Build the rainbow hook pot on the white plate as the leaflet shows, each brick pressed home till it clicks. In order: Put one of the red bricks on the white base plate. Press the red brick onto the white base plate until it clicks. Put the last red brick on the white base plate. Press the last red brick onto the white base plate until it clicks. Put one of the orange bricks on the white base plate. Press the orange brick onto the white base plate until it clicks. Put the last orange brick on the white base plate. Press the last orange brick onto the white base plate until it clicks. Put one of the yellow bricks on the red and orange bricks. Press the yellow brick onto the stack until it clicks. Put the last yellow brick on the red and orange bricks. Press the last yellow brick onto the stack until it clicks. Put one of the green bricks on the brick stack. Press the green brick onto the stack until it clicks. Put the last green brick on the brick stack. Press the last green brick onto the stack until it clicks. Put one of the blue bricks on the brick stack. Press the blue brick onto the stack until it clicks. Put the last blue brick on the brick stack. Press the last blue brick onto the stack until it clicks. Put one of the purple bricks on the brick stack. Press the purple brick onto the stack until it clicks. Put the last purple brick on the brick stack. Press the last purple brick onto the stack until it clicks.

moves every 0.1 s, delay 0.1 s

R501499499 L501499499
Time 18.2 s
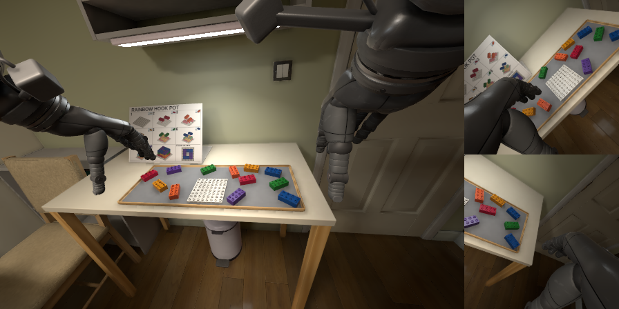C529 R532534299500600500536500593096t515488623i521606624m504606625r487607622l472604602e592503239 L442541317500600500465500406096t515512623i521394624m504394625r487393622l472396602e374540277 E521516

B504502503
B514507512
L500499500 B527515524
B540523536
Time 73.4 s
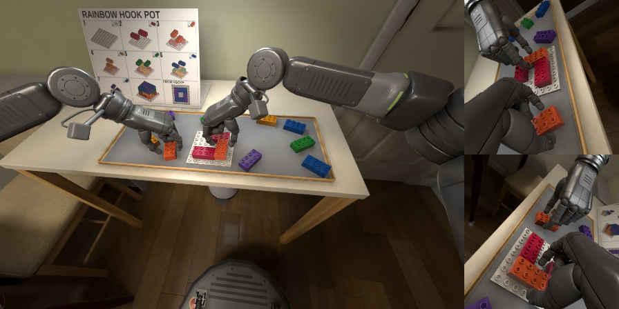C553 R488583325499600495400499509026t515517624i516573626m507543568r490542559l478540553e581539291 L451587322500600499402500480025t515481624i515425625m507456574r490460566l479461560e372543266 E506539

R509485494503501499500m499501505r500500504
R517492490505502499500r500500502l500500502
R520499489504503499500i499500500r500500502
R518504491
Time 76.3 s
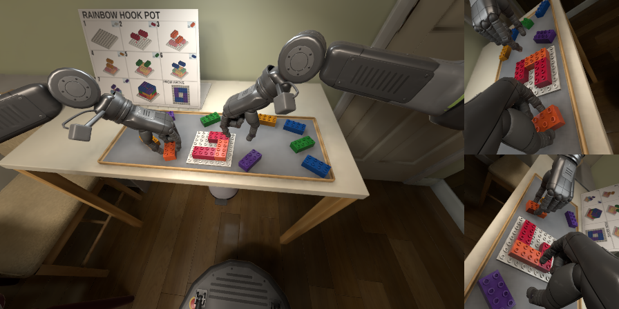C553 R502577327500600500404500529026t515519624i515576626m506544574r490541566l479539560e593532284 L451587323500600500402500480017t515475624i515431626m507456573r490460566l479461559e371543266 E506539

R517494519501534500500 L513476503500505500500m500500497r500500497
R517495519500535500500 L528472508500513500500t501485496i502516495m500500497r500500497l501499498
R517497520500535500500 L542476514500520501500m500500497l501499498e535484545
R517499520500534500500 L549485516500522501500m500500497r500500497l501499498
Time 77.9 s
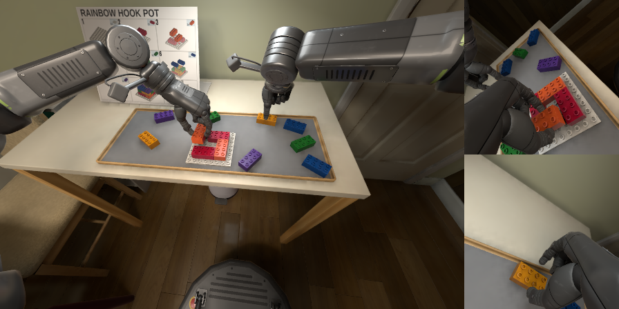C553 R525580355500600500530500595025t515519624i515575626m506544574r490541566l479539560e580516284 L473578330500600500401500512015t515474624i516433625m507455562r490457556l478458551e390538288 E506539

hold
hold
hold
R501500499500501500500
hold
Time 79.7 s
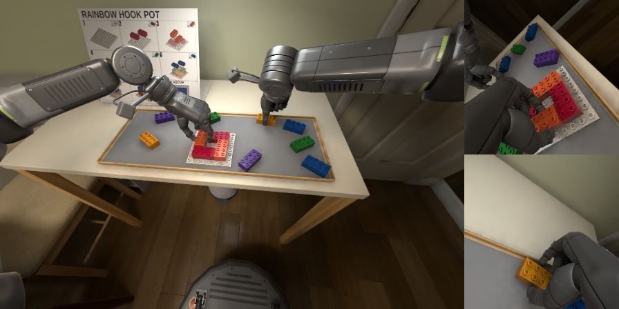C553 R525587356500600500531500595025t515519624i515575626m506544574r490541566l479539560e580518285 L474585330502600505401501511015t515474624i516433625m507455562r490457556l478458551e388541287 E506539

L501502499
hold
hold
L501503499t501492498i500508498
L501505499t500501500i500501500
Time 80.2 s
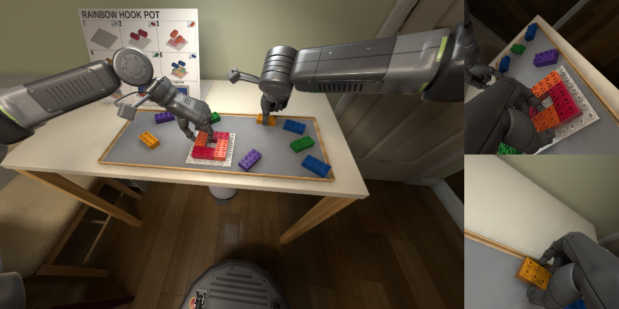C553 R525587356500600500531500595025t515519624i515575626m506544574r490541566l479539560e580519285 L474585330502600505401501511015t516474624i516433625m507455562r490457556l478458551e388541287 E506539

L501503499i500499500
L500500499t500501500i500498500
L500496499t500501500i500498500
L500494499t500502500i500497500
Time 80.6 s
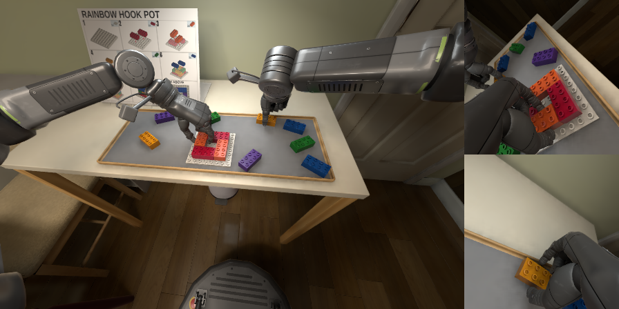C553 R525587356500600500531500595025t515519624i515575626m506544574r490541566l479539560e580518285 L474586330502600504401501511018t515476624i515431625m507455562r490457556l478458551e388542287 E506539

L501493499t500504500i500496500m500501504r500502504l501502502
L501491499t500504500m500501506r500501504l500501502
L501487499m500499507r500502507l500501504
L500482500m500500506r500500504l500501503e502490500
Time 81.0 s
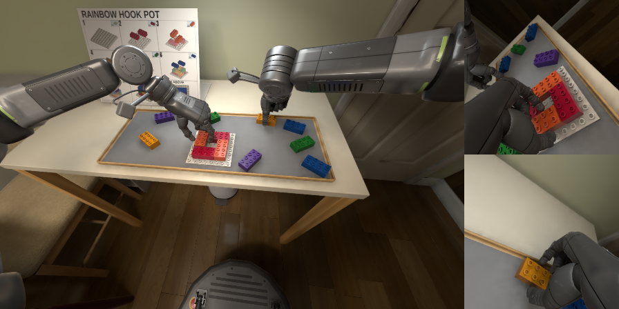C553 R525587356500600500531500595025t515519624i515575626m506544574r490541566l479539560e580518285 L474584330502600504401501511023t515479624i515427625m507456566r490458558l478459552e388541287 E506539

L494484502498500501500m499500505r500500504l501503504
L488491505496501502500m499501504r500500502l501502503
L485500506496501502500r500500502l501501504
L487504506498501501500r500500502
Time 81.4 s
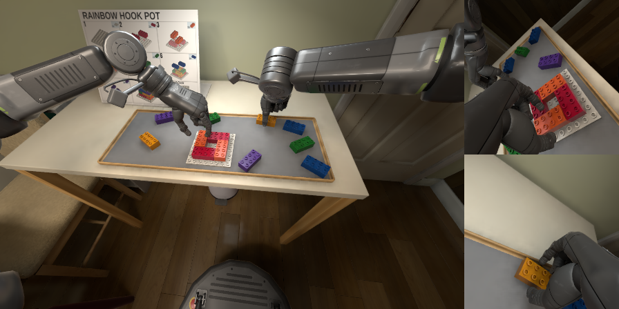C553 R525587356500600500531500595025t515519624i515575626m506544574r490541566l479539560e580519285 L471579331501600502401501511024t515480624i515426625m506456573r490459564l479462557e389539287 E506539

L492506503m500500501
L497508501r500501501
L500510499
L501512499
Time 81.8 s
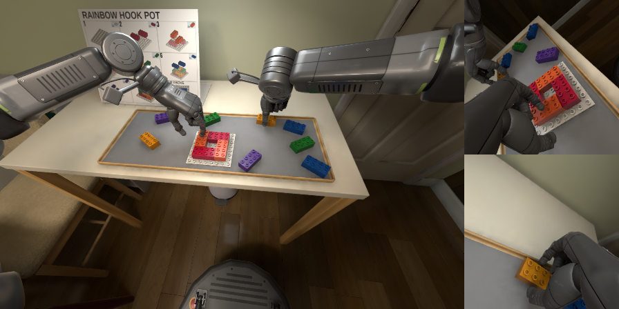C553 R525587356500600500531500595025t515519624i515575626m506544574r490541566l479539560e580519285 L467582333500600500401500512024t515480624i515426625m506457574r490459566l479462560e388540287 E506539

L500514499
L500518499
L499519499i499498501
L498518499i499496501
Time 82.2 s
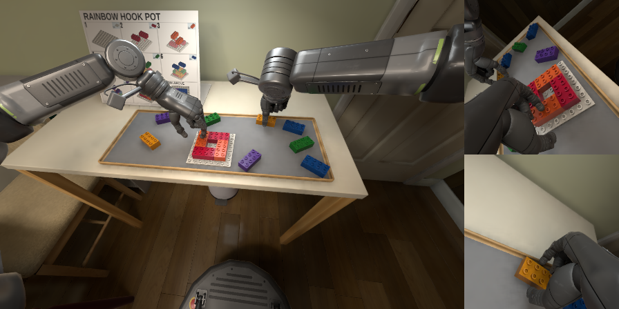C553 R525588356500600500531500595025t515519624i515575626m506544574r490541566l479539560e580519286 L468584334502600501401502512023t515480624i515429624m506457574r490460566l479461560e388542287 E506539

L498519499i499495502
L498519500i500494502
hold
Li499492503
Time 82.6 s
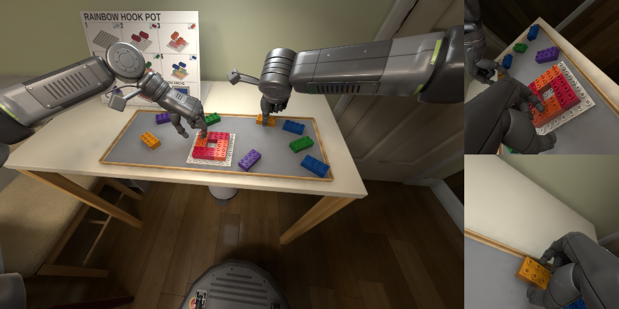C553 R525588357500600500531500595025t515519624i515575626m506544574r490541566l479539560e579519287 L468584334504600501401504512023t515480624i515430624m506457574r490460566l479461560e388543288 E506539

Li499491503
Li499490503
hold
Rt500504500i500494500 L495514499i499489502
R500500501500500499500 L491504500i499488502
R500500501t500505500i500494500 L491497500i499489502e499491498
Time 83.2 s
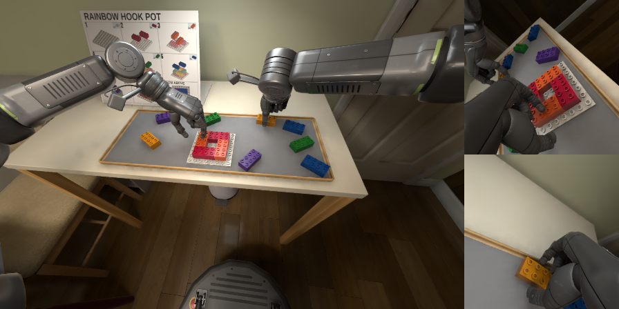C553 R525588357500600500531500595024t515520625i515574626m506544574r490541566l479539560e579519287 L468583334504600501401504512023t515480624i515428625m506457574r490460566l479461560e387543287 E506539

Rt500504500i500494500 L495492500e501491500
R501497499t499504500i500494500 L495487499501498503500i499497500e499491498
Rt500501499i500497499 L490483498501495502500i500502499
R500493496t500507498i501492497m500500499r500500499l500500499 L481485498500488501500i501507499
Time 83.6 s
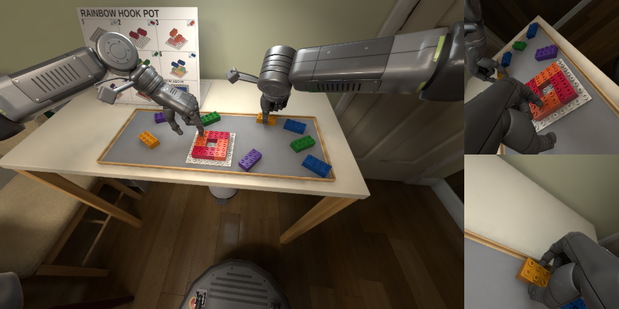C553 R525587356501600500531500595017t515524625i515568626m506544574r490541566l479539560e579518285 L465580333501600500401501512029t515480624i514418627m506456574r490460566l479461560e387540285 E506539

R496485494t501513497i502487496m500500497r500500497l500500497 L473489499500478500500i501507499
R486477486500499500500t502517496i502485496l501500497 L468493499500471500500i500505499
R472474475500496500500m500500497r500500497 L467495499500468500500
R460476464500494500500m500500497r500500497l501501498e485480495 L467497499500468500500e478499469
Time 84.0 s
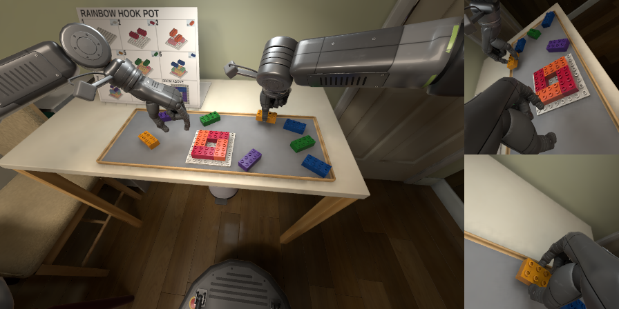C553 R523582354501600500531500595015t515524624i515566625m506544572r490541564l479539557e579516284 L455576333500600500401500486025t515481624i515425626m506456574r490460566l479461560e379539276 E506539

R456479459500493500500m500500497l500500498e479480496 L468499500500467500500
R453484455500493501500m500500497r500500497l500500498e477481496 L468502500500467500500
R452489455500493501500m500500497r500500497l500500498 L468506500500467500500
R452495456499493501500 L471508500500473500500
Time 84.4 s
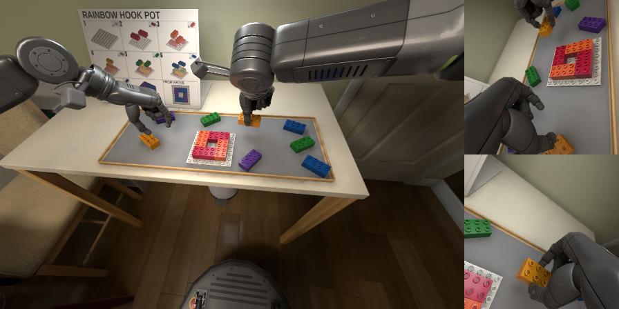C553 R507574339501600501522499597015t515525624i515566625m506544568r490541561l479540555e572508283 L442576334500600500416500445025t515481624i515425625m506456574r490460566l479461560e371540264 E506539

R453501457499493500500m500500497r500501497l500501498 L476512499500481501500
R460508462499494500500 L485512499500490501500
R472513473e474499502 L493507499
R485512485m500501498r500501498l500501499e483501502
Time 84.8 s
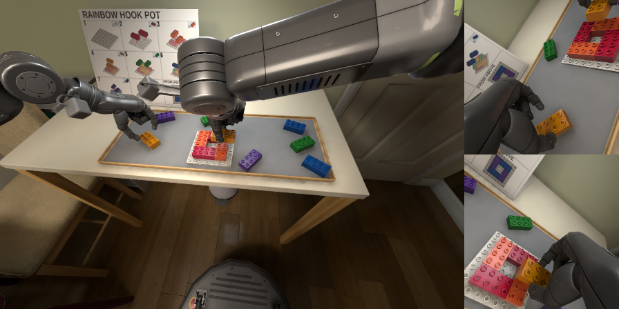C553 R489574323500600500513500599015t515525624i515566625m506544565r490541558l478541553e561506283 L433581334500600500435500424025t515481624i515425625m506456574r490460566l479461560e367543257 E506539

R495507493
hold
hold
hold
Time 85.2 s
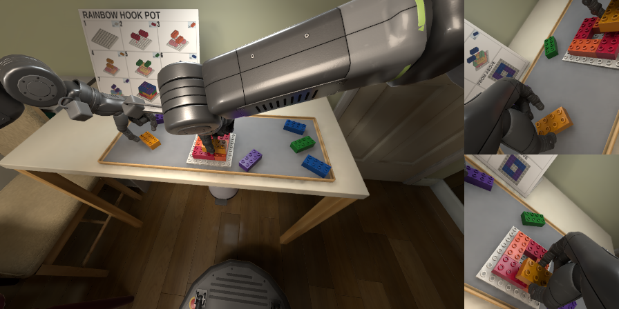C553 R484578319500600500513500599015t515525624i515566625m506545563r490542556l478541551e557506284 L432581334500600500435500424025t515481624i515425625m506456574r490460566l479461560e367543256 E506539

R500503499500499499500 L501504500
R499506499500499498500 L501509501499501500500
R499507499 L501513500
R500504499 L501511500
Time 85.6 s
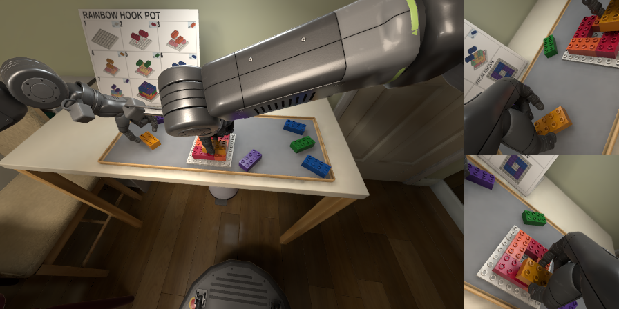C553 R484579319501600499512500599015t515525624i515566625m506545563r490542556l478541551e556506284 L432583334500600500435500424025t515481624i515425625m506456574r490460566l479461560e367543257 E506539

R501502499 L501509499
R501501498 L501505499
R501502499
hold
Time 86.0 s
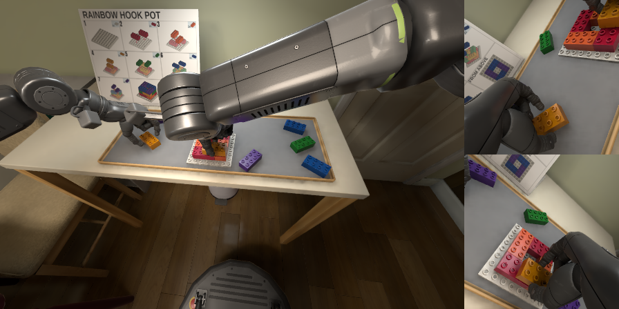C553 R484581319502600500512500599015t515525624i515566625m506545563r490542556l478541551e556507284 L432587335500600499435499424025t515481624i515425625m506456574r490460566l479461560e367544257 E506539

R501501499
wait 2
R501505499 L501499499
R501509499
R501512499
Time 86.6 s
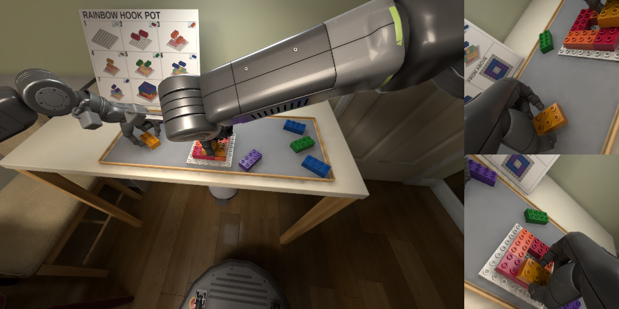C553 R484581319502600500512500599015t515525624i515566625m506545563r490542556l478541551e555507285 L432587335500600499435499424025t515481624i515425625m506456574r490460566l479461560e367544257 E506539

R501515499500500500500
R501515499
R501512499e499511506
R501512498e501513507
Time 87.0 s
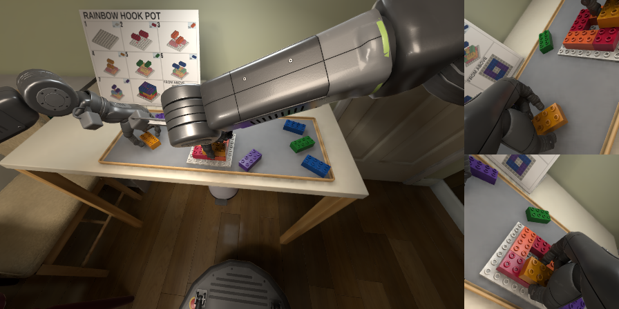C553 R484584320502600501512499599016t515524624i515565625m506545563r490542556l478541551e555509286 L432587335500600499435499424025t515481624i515425625m506456574r490460566l479461560e367544258 E506539

Re502515508
hold
R501512498
hold
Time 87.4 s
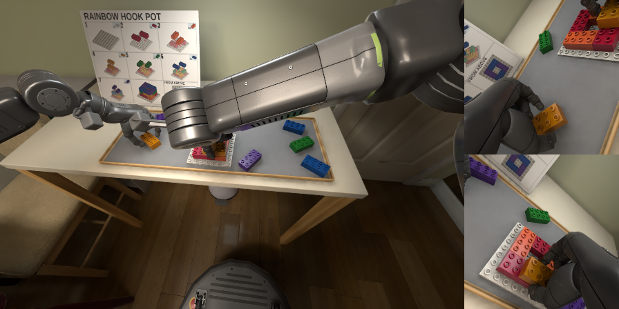C553 R484584320502600502512498599016t515524624i515565625m506545563r490542556l478541551e556512288 L432588335500600499435500424025t515481624i515425625m506456574r490460566l479461560e367544258 E506539

hold
R501505498t501512497i502489497r500501500
R501498498t500504499i500496499
R501496499t500499500i500501500r500499500
R501495498t500498500r500499500
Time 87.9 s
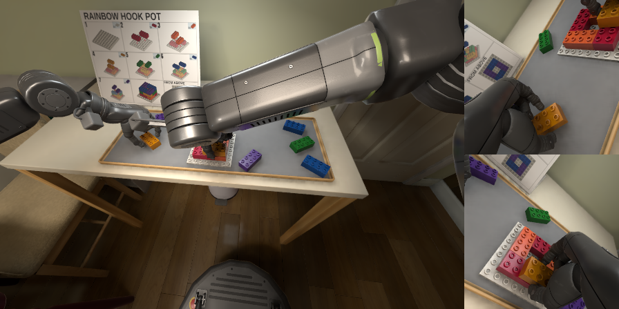C553 R484584320502600501512499599016t515524624i515566625m506545563r490543556l478541551e556512287 L432588335500600499435499424025t515481624i515425625m506456574r490460566l479461560e367544257 E506539

R501494498i500502500
R501491498t500498500i500502500
R501482499t500497500i500503500
R501475498t500498500
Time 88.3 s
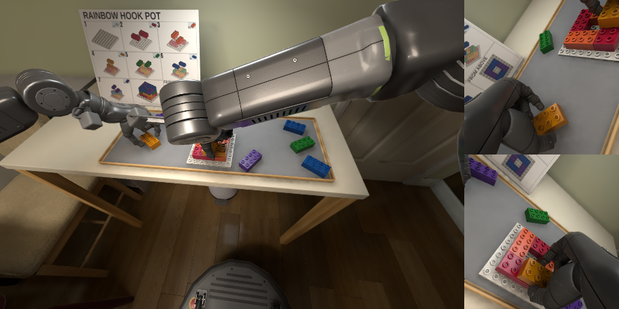C553 R484582319502600500512500599020t515522624i515568625m506545563r490542556l478541551e557511287 L432587335500600499435500424025t515481624i515425625m506456574r490460566l479461560e367544257 E506539

R501478491500500501500i500504500m500499503r500499502l500499501
R501489484500500502500m500499506r500498503l500499504
R501499481i500503500r500499506l500499503
R501504484500501501500m500500506l501498503
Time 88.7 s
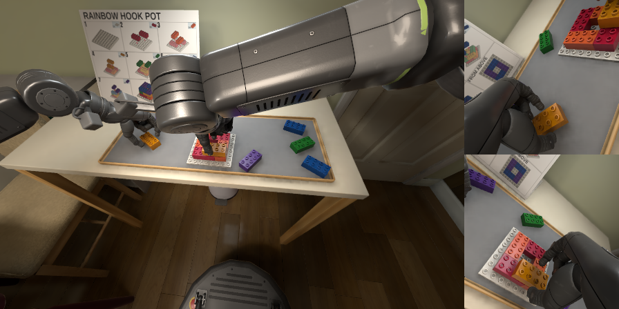C553 R484575317501600500512500599023t515520624i515572625m506544566r490541558l478541553e558508285 L432588335500600499435499424025t515481624i515425625m506456574r490460566l479461560e367544257 E506539

R501507490m500500506r500500503l501499504e495499499
R500509495r500500502l501499504
R501510498r500500502
R501511499r500500502l500500502
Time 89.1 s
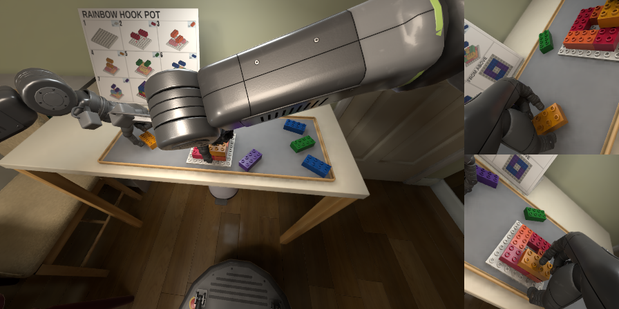C553 R484577312500600500513500599024t515519624i515574625m506543573r490540563l479539558e558507284 L432587334500600499435499424025t515481624i515425625m506456574r490460566l479461560e367544257 E506539

R501513499i500501501m500500501r500500502
R501516498
R501517498
R501519497
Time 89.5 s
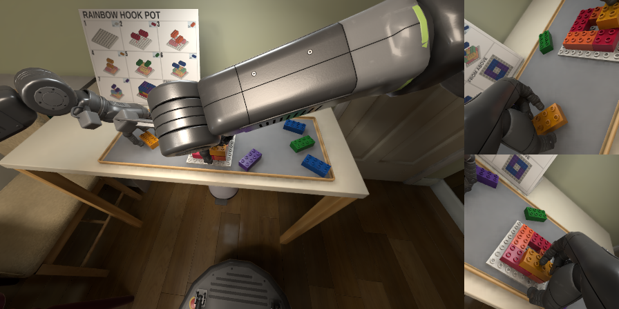C553 R484578313499600503513497599024t515519624i514573625m506543574r490540565l479539560e557508285 L432587335500600500435500424025t515481624i515425625m506456574r490460566l479461560e367544257 E506539

Ri501502501
R502518498i501504502
hold
R501518498i501505502
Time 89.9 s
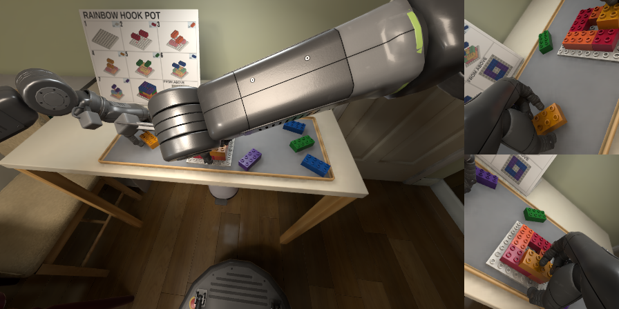C553 R484579314499600505513495599023t515519624i515571624m506543574r490540566l479539560e557508286 L432587335500600499435500424025t515481624i515425625m506456574r490460566l479461560e367544258 E506539

Ri501506503
Ri501507503
hold
R501513495i502508502 Lt500496500i500505500
R500503491i502509502 L500501502501499500500
R500496491 Lt500496500i500505500
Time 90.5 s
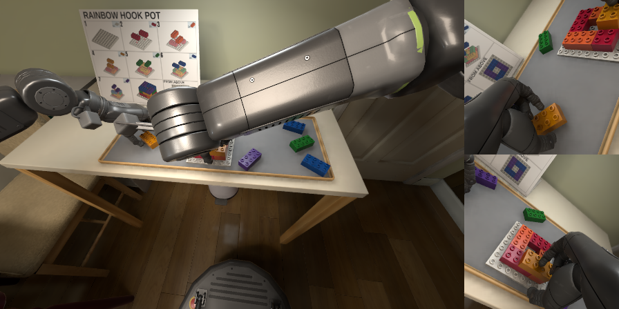C553 R483578313499600505513495599024t515519624i515573625m506543574r490540566l479539560e556508286 L432587335500600500435500424024t515480624i515426625m506456574r490460566l479461560e367544258 E506539

R500491494 Lt500496500i500505500
R505487498 Lt500496500i500505500
R513485501499499500500i499496499e514493495 Lt500496500i500505500
R527487505499496500500i498495498e529495494 L503494498500500500500t500497499i500504499
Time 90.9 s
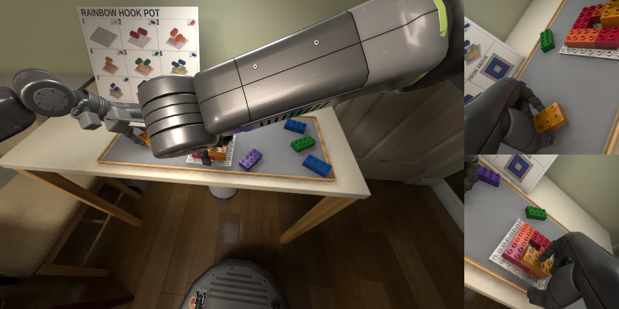C553 R484576310500600501513499599027t515519624i517580627m506543574r490540566l479539560e558506284 L432587334500600500435500424017t515476624i515431626m506457574r490460566l479461560e367544256 E506539

R541490510499492500500i499495498e548500492 L505486499t500491498i501510497m500500498r500500498l500499498
R554494513499488500500i499498499e565508489 L515479500500496500500t501486496i502515495m500500497r500500497l501500497
R560496515500485500500e571514484 L531475500500490500500t501485496i502515496m500500497l501500497
R562497515500483500500e572518478 L546474500500484500500t501484496m500500497r500500497l501499497
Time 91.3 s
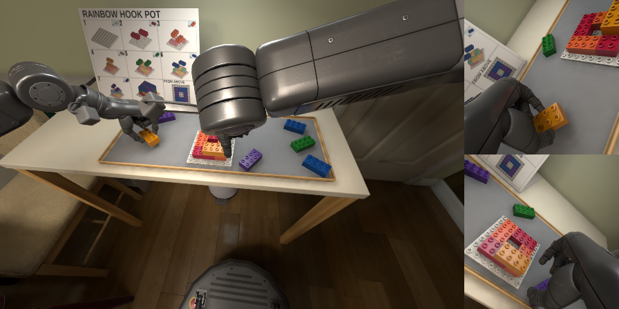C553 R498572314500600500503500600025t515519624i515575625m506543574r490540566l479539560e575506281 L434583335500600500437500423016t515475624i515433625m506456573r490460564l479461558e368543258 E506539

R561499515500482500500e568523474 L555477500500480500500m500500497r500500497l501500497e524474537
R561503515500482500500e563527470 L558483500500477500500i502515496m500500497l500500498e532472543
R562506515500483500500e557529467 L560488500500476500500m500500497r500500497l500500498e541470548
R560511514500484500500 L559495500500477500500e547476548
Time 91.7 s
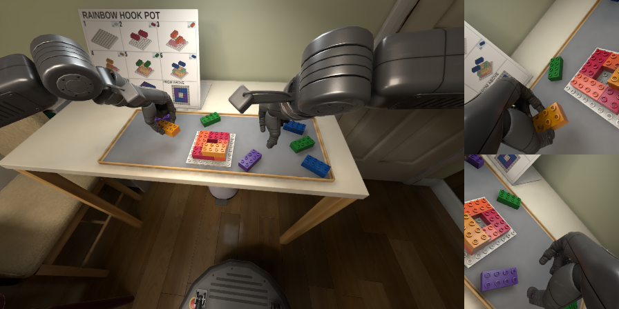C553 R521572320500600500480500598025t515519624i515575625m506543574r490540566l479539560e602515271 L453575335500600500457500410015t515475624i515433625m506456569r490460561l479461554e376534271 E506539

R555515514500485500500 L556501500500479500500m500500497r500499497l500499498e551478544
R545519511500488499500 L547509500500484500500e545486536
R531519507 L532513500500491500500m500500497r500499498
R516514503 L517511500500496499500m500499498r500499499l500499499
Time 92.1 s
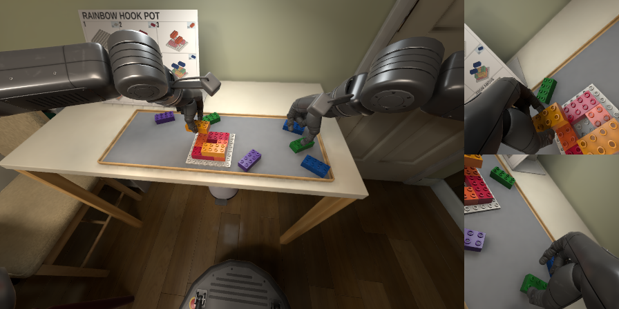C553 R542578326500600499461500592025t515519624i515575625m506543574r490540566l479539560e617526259 L474575335499600500484500401015t515475624i515433625m506456565r490459558l479460552e393526288 E506539

R506506501501499500500 L505506499
hold
R499499499 Lm500499499r499499499l500499499
hold
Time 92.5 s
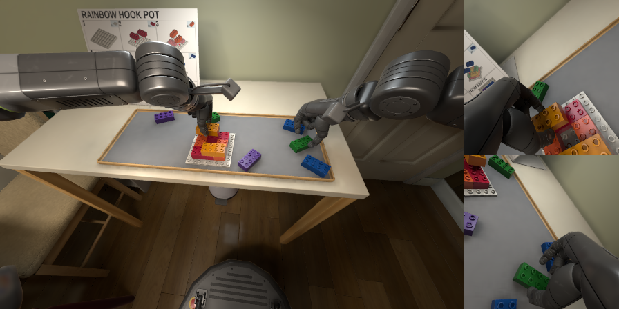C553 R547581327500600500459500591025t515519624i515575625m506543574r490540566l479539560e620529256 L479578335500600500487500401016t515475624i515433625m506455563r490458557l478459551e398526291 E506539

hold
hold
R499499499
R498499499 L499499499
hold
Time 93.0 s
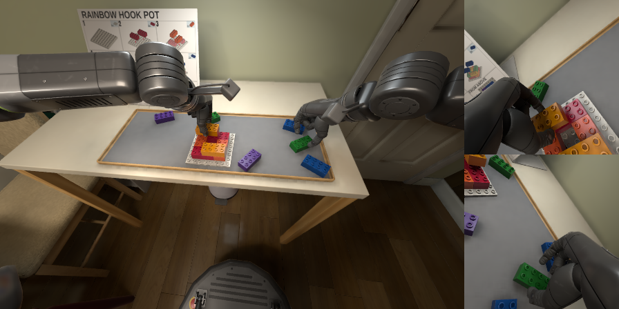C553 R547581327500600500459500591025t515519624i515575625m506543574r490540566l479539560e620529257 L479578335500600500487500401016t515475624i515433625m506455563r489458556l478458551e398526291 E506539

R499499500
hold
hold
R499503499500501500500 L499502500500499500500
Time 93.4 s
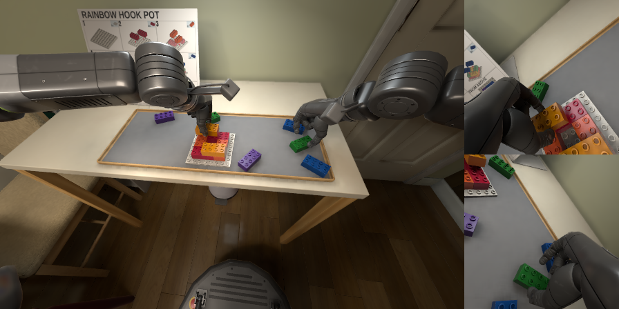C553 R546581327500600500459500591025t515519624i515575625m506543574r490540566l479539560e620529257 L478578335500600500487500401016t515475624i515433625m506455563r489458556l478458551e398526291 E506539

R499508499 L498505500501498500500
R499512499 L498506500
R500512500 L499504500
R500509499 L500502499
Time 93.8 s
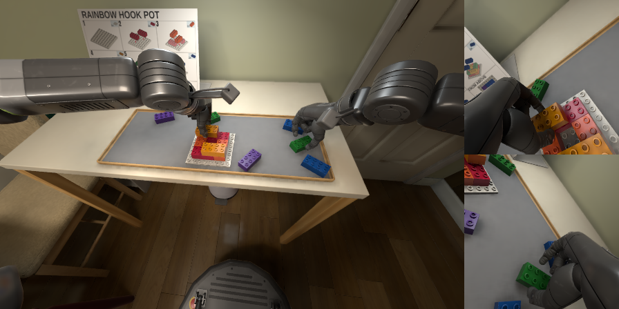C553 R546585327500600500460500591025t515519624i515575625m506543574r490540566l479539560e620530258 L478580336500600501489501401016t515475624i515433625m506455563r489458556l478458551e398527291 E506539

R500506499 L500502499
hold
L500501499
hold
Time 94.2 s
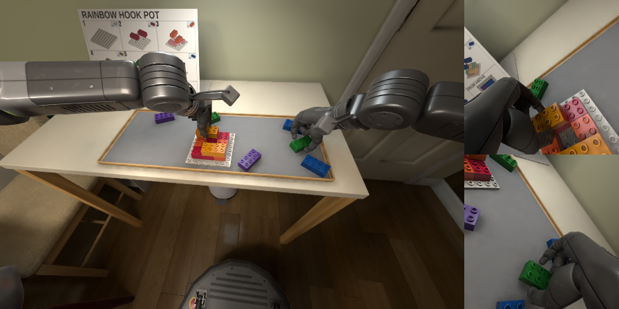C553 R546587327500600500460500591025t515519624i515575625m506543574r490540566l479539560e620531258 L478581336500600501489501401016t515475624i515433625m506455563r489458556l478458551e398527291 E506539

hold
L499505499
L499509499
L499512499
L499515499499500500500
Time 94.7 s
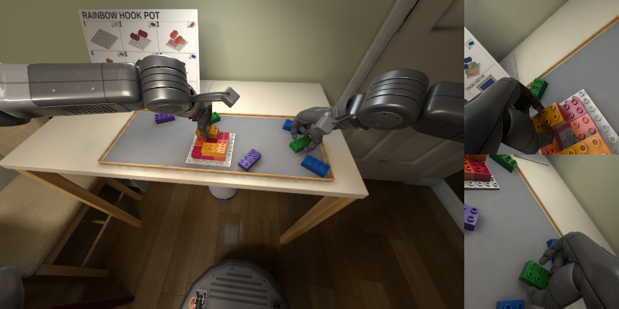C553 R546587327500600500460500591025t515519624i515575625m506543574r490540566l479539560e620531258 L478581336500600502489502401016t515474624i515434625m506455563r489458556l478458551e398528292 E506539

L500515499
L499517499
L499518499
hold
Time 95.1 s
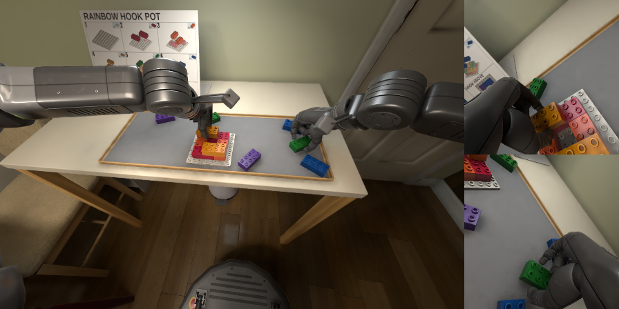C553 R546587328500600500460500591025t515519624i515575625m506543574r490540566l479539560e620532259 L478582337501600501489501401016t514474623i515433625m506455563r489458556l478458551e398529293 E506539

hold
L498507500t501492499i501508498
L498498499t501500500i500501500e498497498
L499495499t500501500i500499500e500494498
L499494499t500501500i500498500
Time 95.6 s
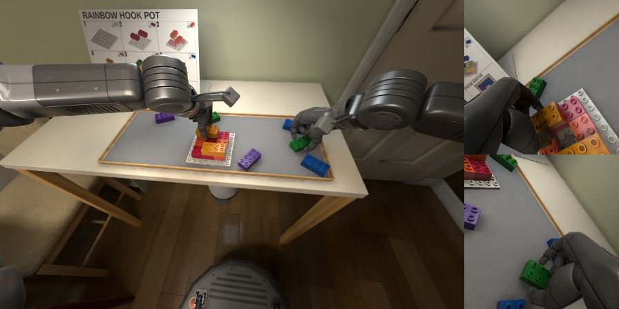C553 R546587327500600500460500591025t515519624i515575625m506543574r490540566l479539560e620531259 L478582336500600500489500401017t514475624i515433625m506455563r489458556l478458551e398528292 E506539

L499493498t499501500i500498500
L499489498t499502500i500497500
L500484498t500503500i500497500
L500480501t500502500
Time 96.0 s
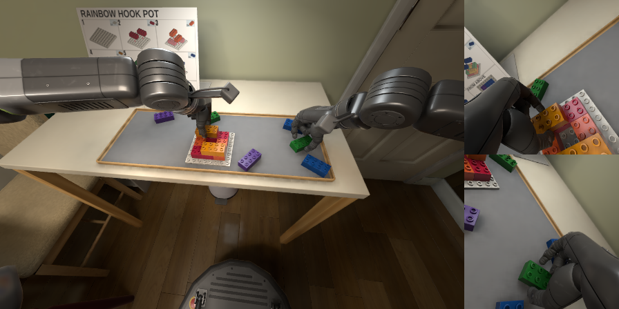C553 R546586327500600500460500591025t515519624i515575625m506543574r490540566l479539560e620531258 L478579335500600500489500401020t514477624i515430625m506455563r489458556l478458551e398526291 E506539

L501483508i500497500m500501503r500501502l500501502
L502491514500501500500t501501500m500502507r500501504l500501503
L502499516m500502507r501503505l501502506
L501504514500501500500m500501507r500501506l501501504
